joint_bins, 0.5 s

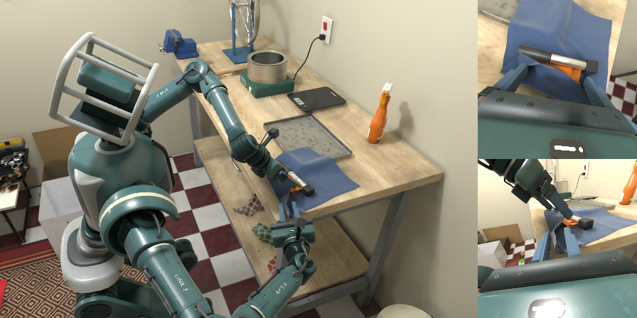R joints 64 77 -82 108 5 42 -121, 453 -193 908, 31 95 0, 94 -31 17, 27. L joints 122 -4 -110 93 -100 78 -72, 493 -69 926, 65 11 -75, 18 -98 0, 110. Torso joints 245. Base. Camera 78 -832 1647, 27 75 -61, 94 -34 -1

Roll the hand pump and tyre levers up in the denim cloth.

128 128 128 128 128 128 128 46 128 128 128 128 128 128 128 255 128 128 128 128
